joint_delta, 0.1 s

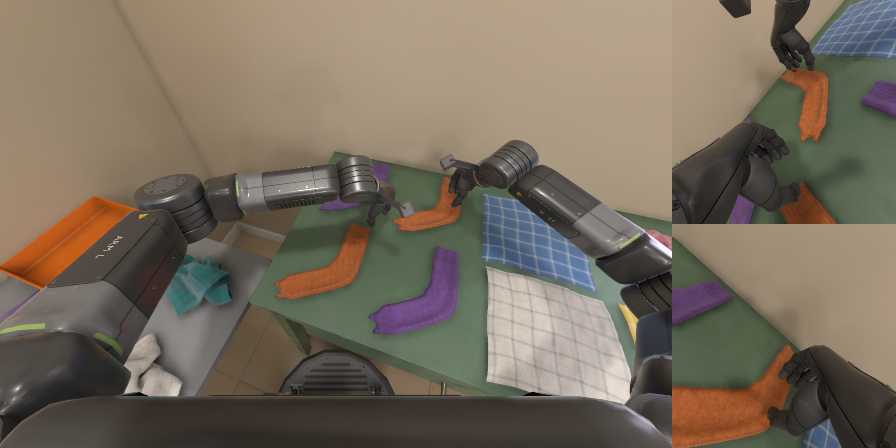R joints 51 55 -51 98 -138 72 -130, 542 -341 926, 0 0 -100, 97 -22 0, 42, tips 15 18 124, 21 75 125, 4 76 125, -12 76 122, -28 78 109. L joints 74 10 -86 92 47 -65 48, 468 -114 926, 0 0 -100, -78 63 0, 41, tips 15 -19 124, 21 -75 125, 4 -75 125, -12 -76 122, -27 -78 109. Torso joints 330. Base. Head 0 52. Camera 76 -3 1413, 60 0 -80, 0 -100 0

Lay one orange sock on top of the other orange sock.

R520469493432490491483501t500501500i500500500m500500500r500500500l500499500 L501451499424540545411501t500500500i500500500m500500500r500499500l500500500 B500500500
